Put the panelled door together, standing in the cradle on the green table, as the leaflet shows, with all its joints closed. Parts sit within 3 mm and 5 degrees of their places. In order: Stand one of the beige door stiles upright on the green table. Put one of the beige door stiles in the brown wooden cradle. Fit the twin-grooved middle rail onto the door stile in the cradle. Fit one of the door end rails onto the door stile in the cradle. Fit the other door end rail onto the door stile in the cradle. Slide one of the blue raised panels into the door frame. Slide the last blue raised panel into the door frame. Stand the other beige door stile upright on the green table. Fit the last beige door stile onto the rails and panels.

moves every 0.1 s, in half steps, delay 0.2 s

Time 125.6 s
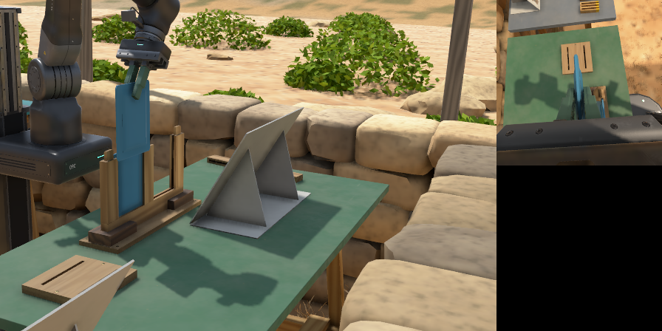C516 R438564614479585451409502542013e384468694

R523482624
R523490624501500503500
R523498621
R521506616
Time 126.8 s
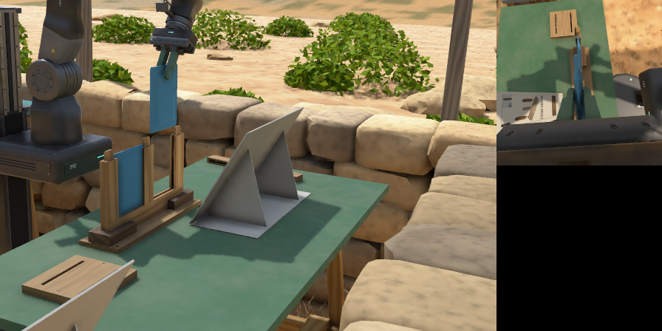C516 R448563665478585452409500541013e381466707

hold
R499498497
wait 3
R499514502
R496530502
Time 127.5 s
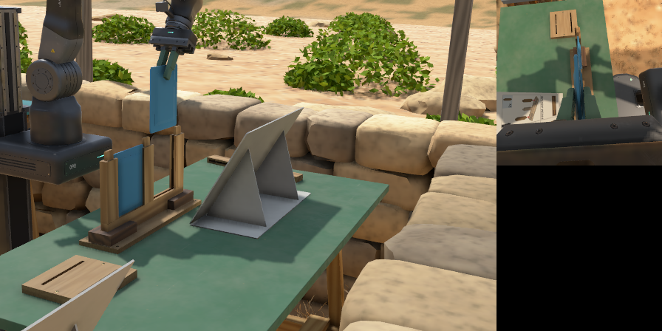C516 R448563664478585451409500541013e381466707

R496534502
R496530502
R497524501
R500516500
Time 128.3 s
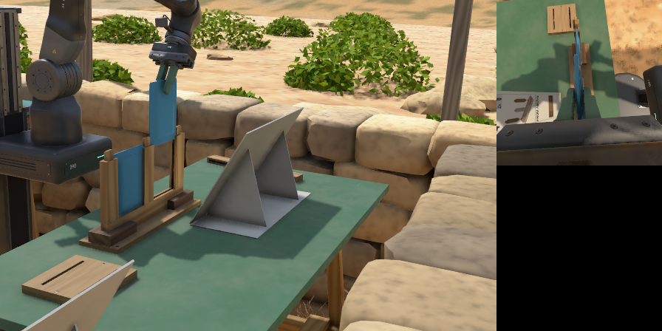C516 R447573665478585451409500541013e386467705

R498518499
R498540499
R500558500
R499570502
R499576502
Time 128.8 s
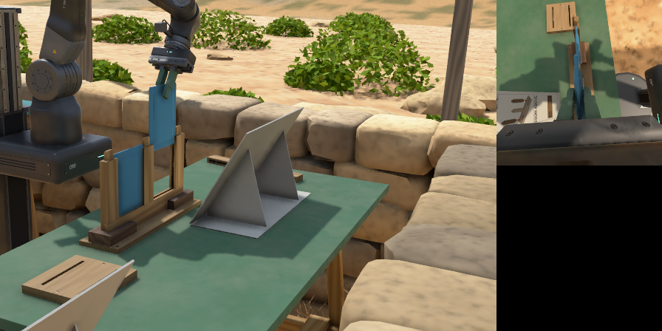C516 R447579665478585451409500541013e391468703

R500576500
R499576502
R499574502
R499562502
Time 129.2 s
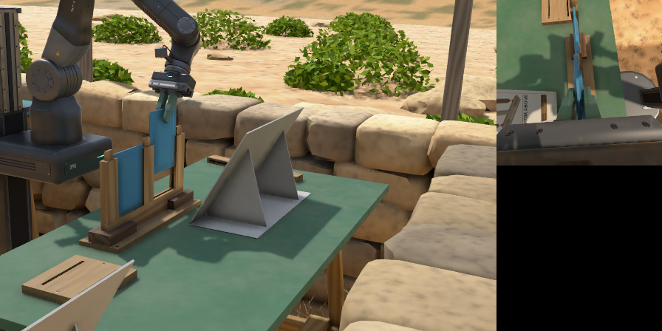C516 R447596665478584451409500541013e405473699

R497546501
R497532501
R499522502
R499510502
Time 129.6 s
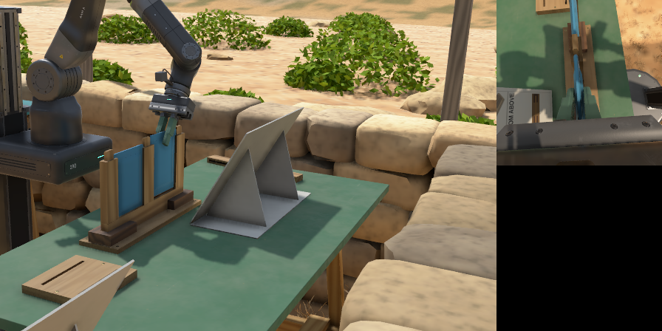C516 R447609665478584451409500541013e414478696

hold
R499506502503500499500
hold
hold
R500506504503500499540
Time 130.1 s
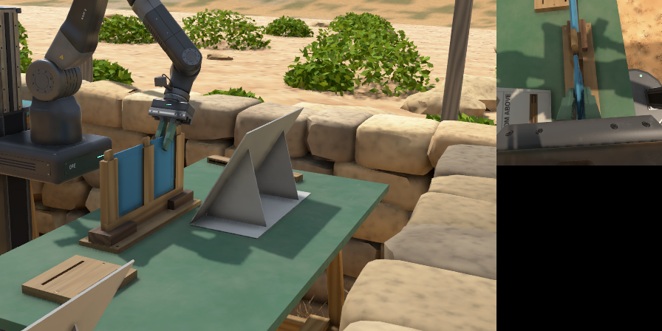C516 R447610664478584451409500541013e415478695

R500506504503500499540
R501506503503500499540
R501506503503500499540
R497502501501502498540
R497498501500502500521
R497498501
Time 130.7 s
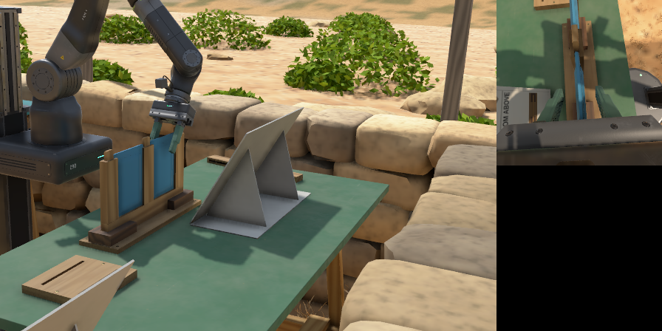C516 R447611665478585452409500542053e416479695

hold
hold
hold
R499494502
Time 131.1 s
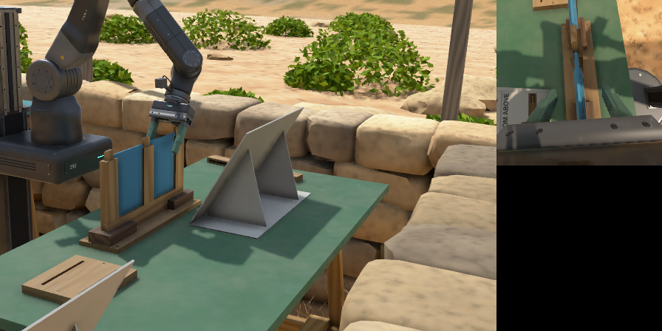C516 R447611665477585452409500542072e416479695

R499476502
R500456507500498500500
R509440524500492500500
R521438547498486499500
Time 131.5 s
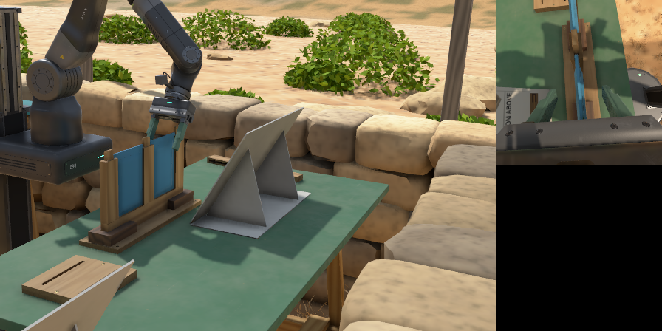C516 R448606665478585452409500541072e411476697

R537466576498476499500
R550500602497466501500
R555518613497462501500
R556522615498460499500
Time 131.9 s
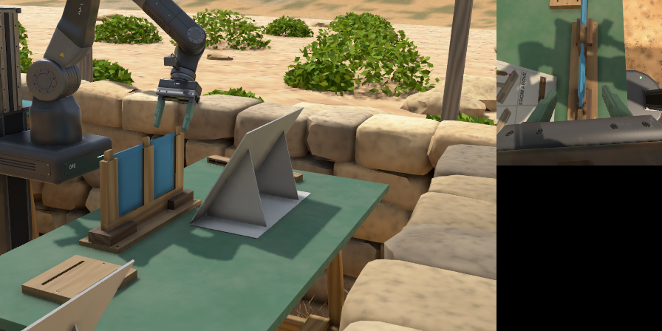C516 R455599681487584447403500524072e408474707

R555524613498460499500
R555528613498462499500
R555532613498462499500
R554534612497462498500
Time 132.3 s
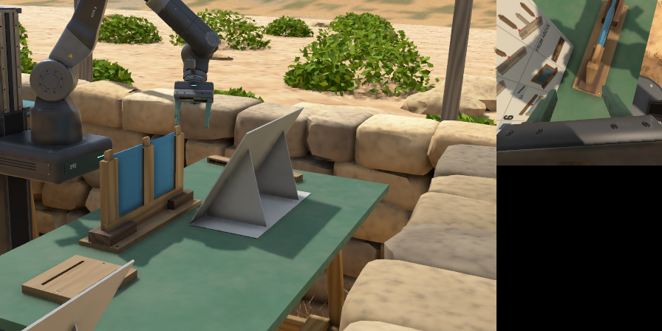C516 R468604707503583444400501495072e417478719

R554536612497462498500
R554538612498462499500
R552542611498462499500
R550544610498462499500
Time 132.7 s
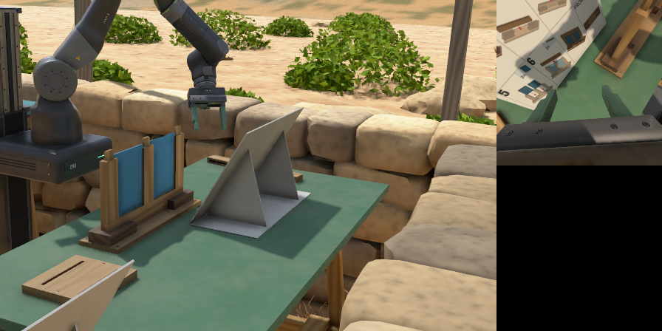C516 R480612732520581445406500466072e425486735

R550546610499462497500
R551548608499462497500
R551550608498464499500
R549552607498464499500
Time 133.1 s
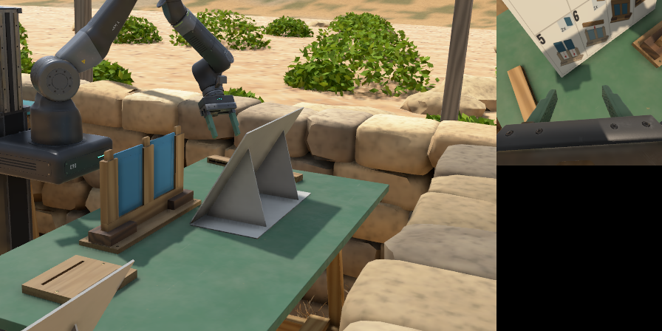C516 R492622756536580451419500441072e432497750

R546550600499466497500
R540548590499468497500
R533536567499476497500
R521524544501484498500
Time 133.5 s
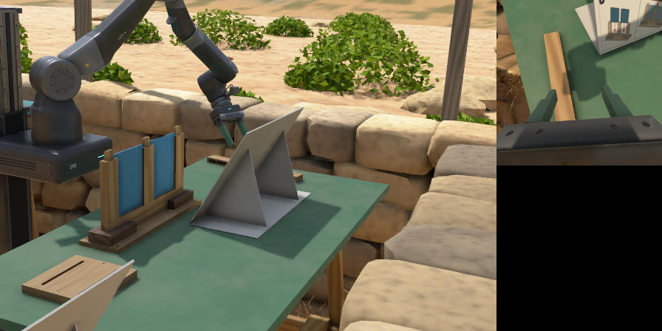C516 R502633779548579461437499423072e437510763

R510512519501492498500
hold
hold
hold
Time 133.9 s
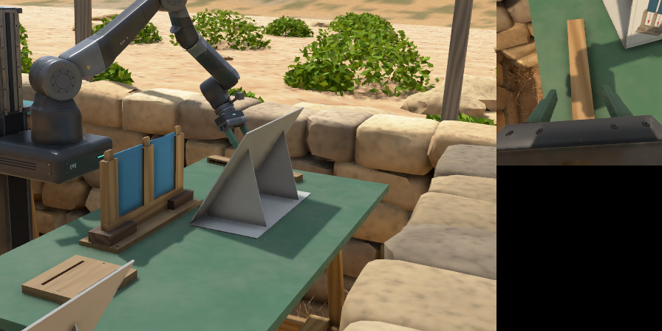C516 R505637785551578464442500418072e439514766

hold
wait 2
R498496496
hold
R498498499
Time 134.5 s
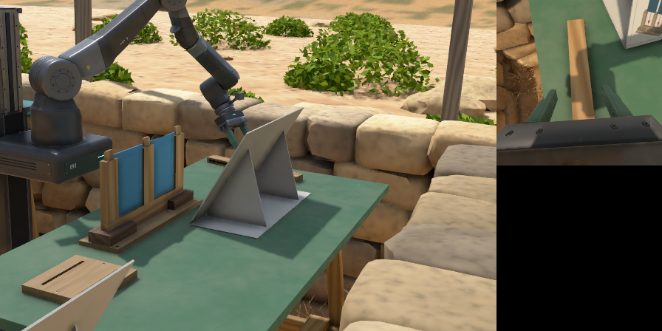C516 R505637785551578464443500418072e438514766

hold
R498502499
R499518497
R499536497
R500554496
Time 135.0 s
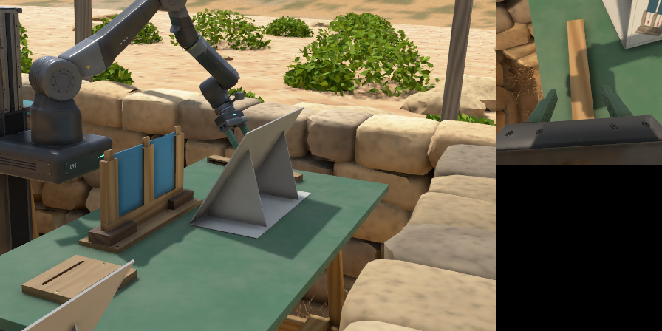C516 R505638785551578464443500418072e439515766

R500562496500498500500
R499554497
R498538499
R497520498
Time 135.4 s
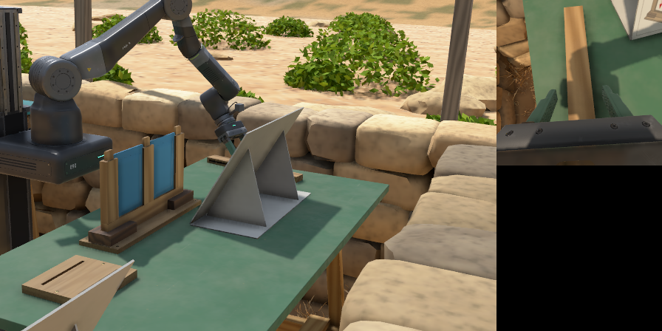C516 R506650784551578464443499418072e443524769

hold
hold
hold
R498498499500500500460
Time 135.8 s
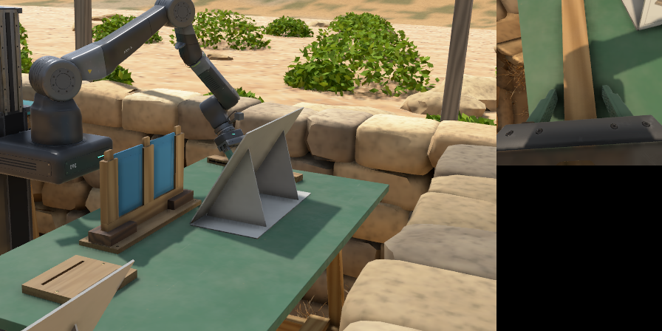C516 R505654784551578464443500418072e444526770

R498498499500500500460
R498498499500500500460
R498498499500500500460
R498498499500500500460
R498498499500500500490
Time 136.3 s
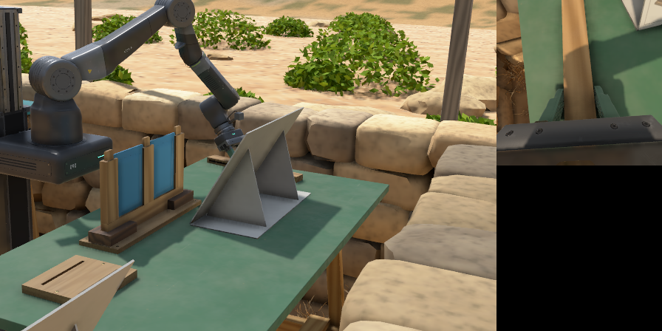C516 R505654784551578464443500418045e444526770

R498486499501500498490
R496466500501500498490
R481440501503500495500
R455420502506500490500
R433412501514502480500
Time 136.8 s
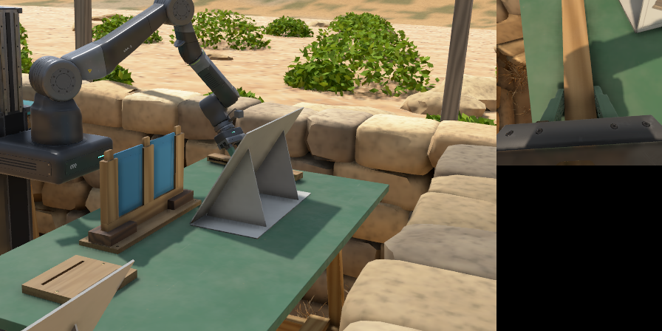C516 R505649784552578465443501418045e441520768

R416416493520506473500
R411430486527510469500
R413450482532512468500
R421468477533514466500
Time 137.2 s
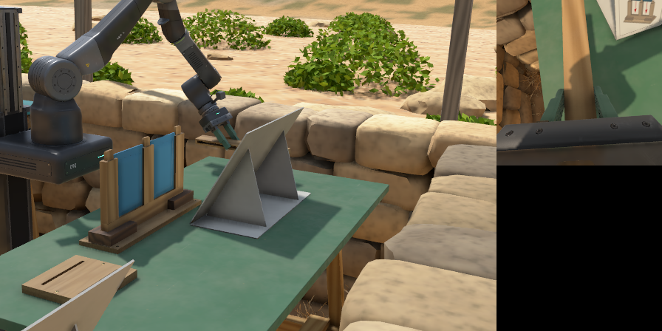C516 R489631783563572473443521421045e425501767

R430484478533516466500
R434496478533516466500
R437504478534516464500
R438514476536516461500
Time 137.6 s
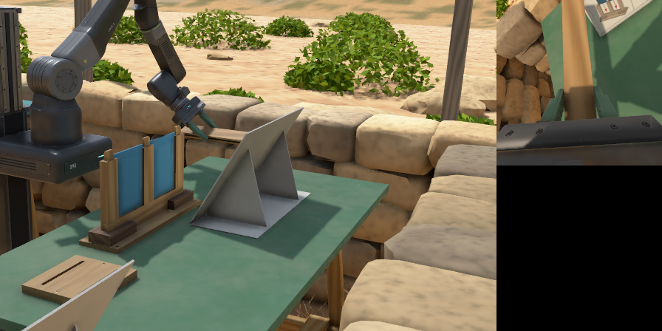C516 R473626779578560483445554436045e413498774

R436524475538516457500
R436532475540516454500
R439540474542514450500
R441548475542514450500
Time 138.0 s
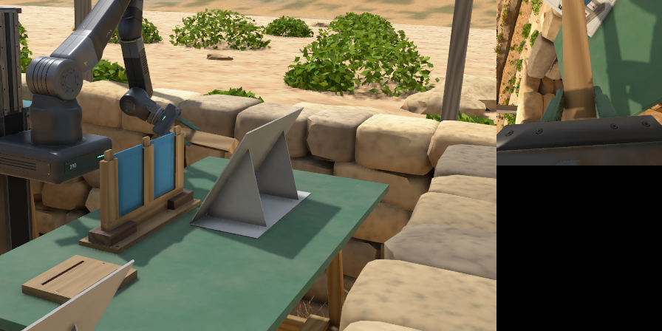C516 R459630774591539487459583462045e405517795

R447550476539512453500
R458548481529510461500
R474546485519506474500
R490542490512502486500
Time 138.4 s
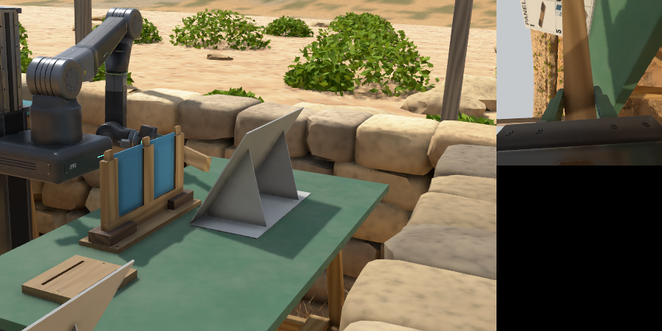C516 R446640769599509485490599492045e396551814

R500536493506500494500
R503524495
R504510498
hold
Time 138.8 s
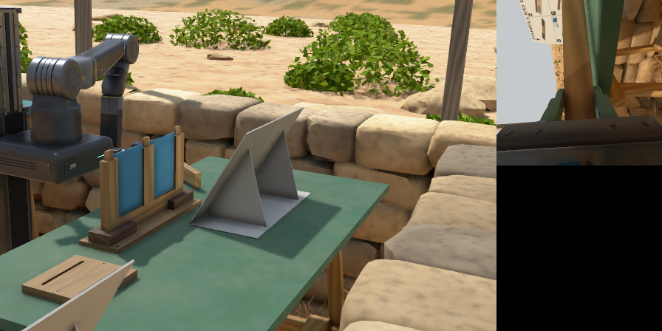C516 R444649767599500484500600500045e395564816

hold
hold
hold
hold
R501500498
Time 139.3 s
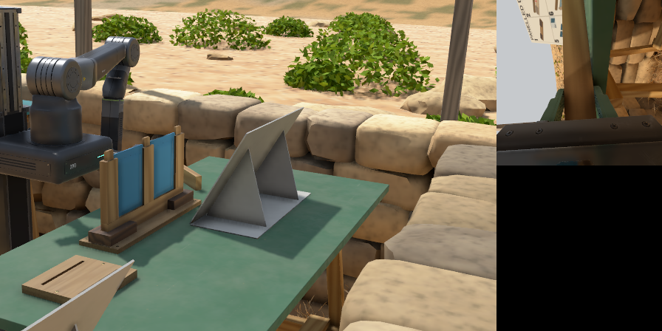C516 R444650767599500484499600500045e395564816

hold
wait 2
R501500498501500498527
hold
hold
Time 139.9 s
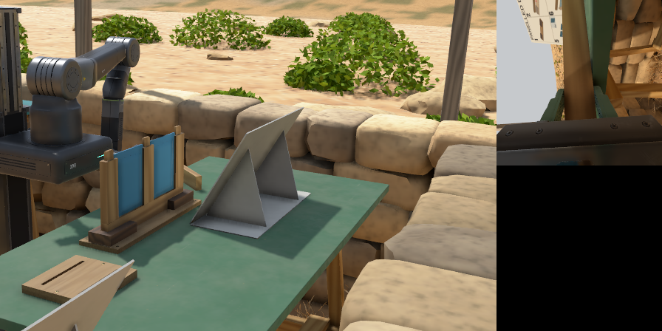C516 R444650767599500484500600500045e396564816

hold
hold
hold
hold
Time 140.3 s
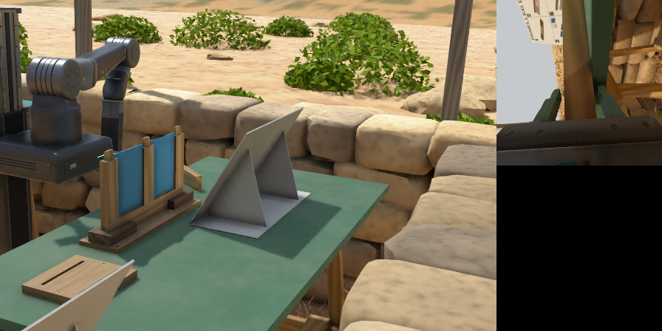C516 R444650767599500484500600500072e396565816

hold
R488498500499500502500
R468498503498502503500
R453496498492504514500
R445490487480506530500
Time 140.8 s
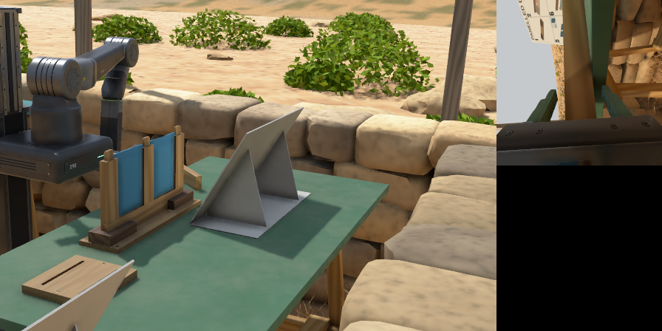C516 R441650768599501483499600499072e392564817

R448484477471508543500
R460482473467510553500
R473480471467510557500
R482478471467510557500
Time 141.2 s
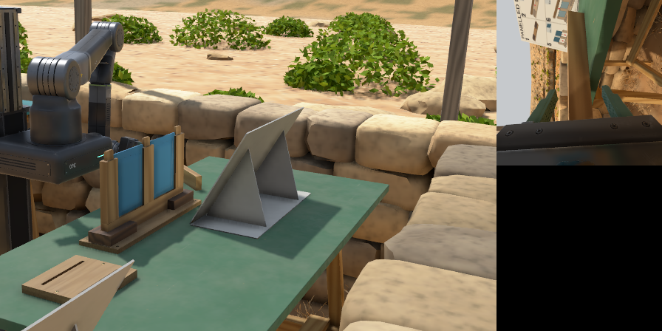C516 R430647764594526475469593480072e382545815

R492476477469508558500
R504474481471506559500
R515472481473504558500
R529472486477502556500
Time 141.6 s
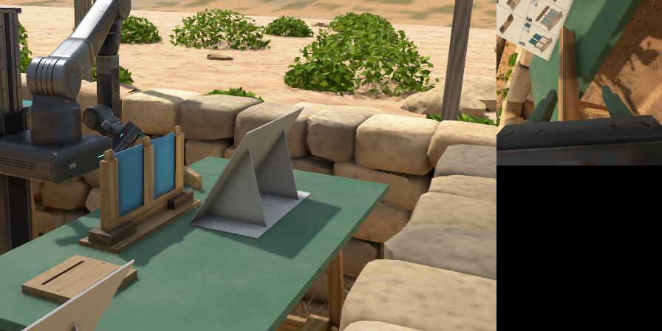C516 R428642759574555461433564463072e394517800

R541474493479500553500
R552478498480498551500
R565488503481494549500
R578502508485490547500
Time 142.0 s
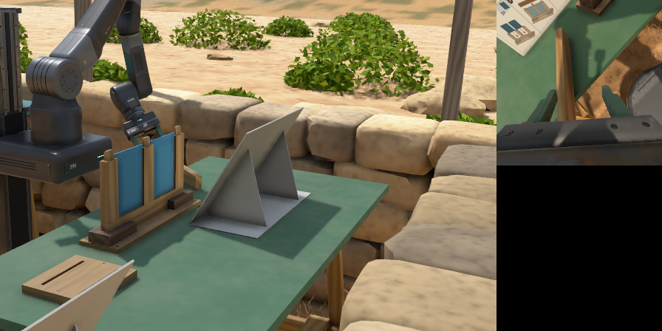C516 R436636758547572449414525456072e411500777

R565524507489492535500
R530552501495498516500
R502562497
R497554494
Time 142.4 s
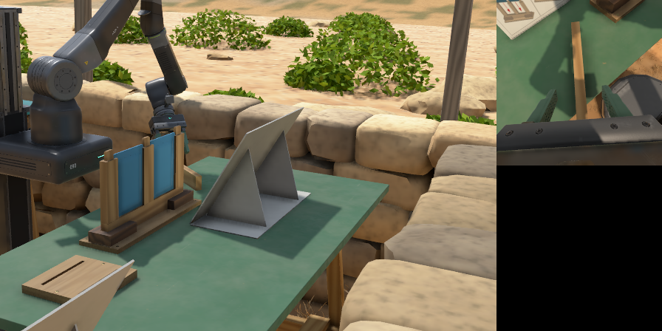C516 R449642759530578445412499452072e425504771

R499534495
R499514497
hold
hold
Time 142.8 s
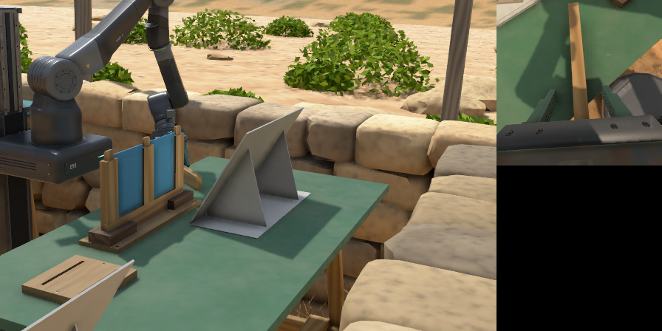C516 R449650759530578445413500451072e429512775

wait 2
R498500499500500500460
R498500499500500500460
R499498497500500500460
hold
R500500500500500500460
R500500500500500500468
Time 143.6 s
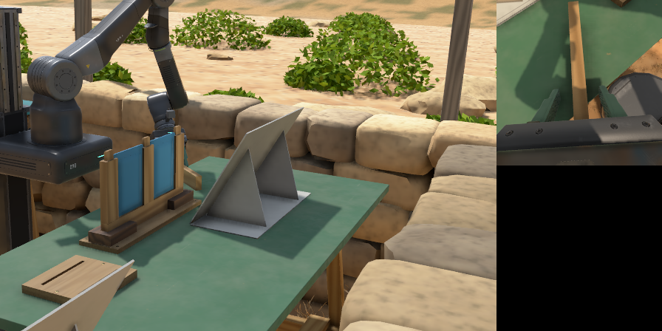C516 R449650759530578445413500451041e429511775

hold
hold
hold
hold
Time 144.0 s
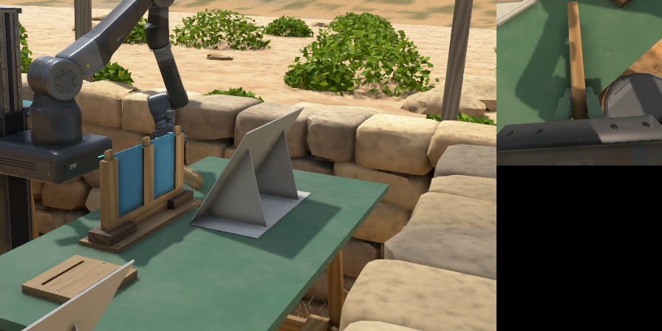C516 R449650759530578445413500451020e429512775

R500496496
R506482485
R514464471
R521442455
R529426441501502498500
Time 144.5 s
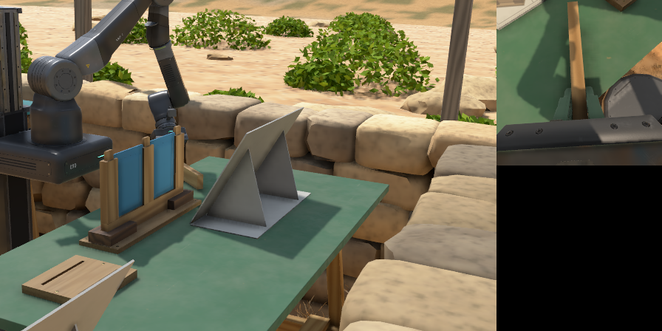C516 R451646756530578445413500451020e429508771

R535416428
R535412419499506497500
R533412415499510497500
R531410414498512496500
